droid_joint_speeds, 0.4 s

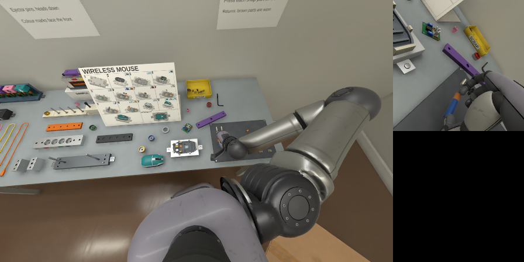R joints 114 70 8 142 -3 61 -62, 308 -215 41, 0 0 -100, 99 -15 0, 24, tips 13 14 91, 13 64 92, 6 37 57, -8 34 51. Torso joints 818. Base. Head -20 64. Camera 107 -24 685, 42 -15 -90, -34 -94 0

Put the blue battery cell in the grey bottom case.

[-0.61, -1.08, 1.01, -0.15, 0.80, 0.66, 0.54, 0.88, 0.000, 0.000, 0.000, 0.000, 0.000, 0.000, -0.001, 0.000, -0.006, 0.000, 0.003, -0.005, -0.002, 0.000, 0.000, 0.000, 0.00, 0.00]
